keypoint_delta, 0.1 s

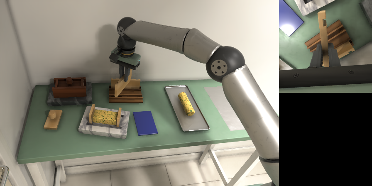R -4 562 727, 0 100 0, -92 0 40, 11. Camera 711, 7 66 75, 99 -11 0

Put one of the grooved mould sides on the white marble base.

R492495484491500511507500491
